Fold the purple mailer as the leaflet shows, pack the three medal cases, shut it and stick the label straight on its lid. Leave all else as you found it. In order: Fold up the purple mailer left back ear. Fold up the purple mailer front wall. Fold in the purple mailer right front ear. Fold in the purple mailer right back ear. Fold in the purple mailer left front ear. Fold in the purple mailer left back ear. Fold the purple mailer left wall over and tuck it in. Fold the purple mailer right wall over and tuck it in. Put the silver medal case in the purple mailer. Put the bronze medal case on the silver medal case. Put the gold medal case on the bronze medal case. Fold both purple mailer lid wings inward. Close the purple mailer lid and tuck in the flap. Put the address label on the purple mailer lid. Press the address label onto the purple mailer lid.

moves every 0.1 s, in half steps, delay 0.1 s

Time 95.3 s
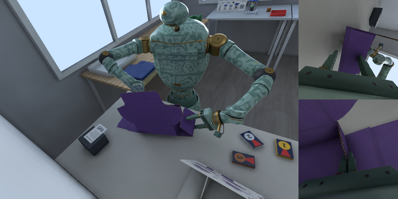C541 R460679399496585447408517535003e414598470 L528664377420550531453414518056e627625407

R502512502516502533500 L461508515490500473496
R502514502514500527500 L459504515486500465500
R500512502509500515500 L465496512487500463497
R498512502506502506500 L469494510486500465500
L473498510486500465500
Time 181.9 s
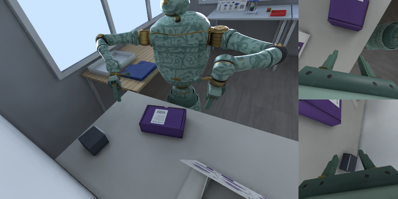C541 R431639412509556418507417444060e400586521 L552639384480598507531500595060e628596408

hold
hold
hold
hold
hold
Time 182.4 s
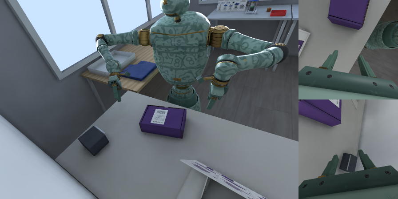C541 R431639412509556418507417444060e400586521 L553639384481598507531499595060e629596408

hold
hold
hold
hold
hold
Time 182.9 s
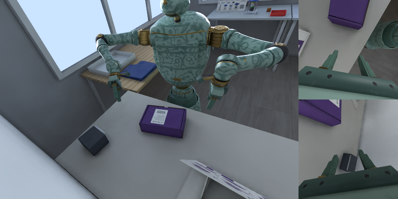C541 R431639412509556418507417444060e400586521 L553639384481598507531499595060e629596408

done
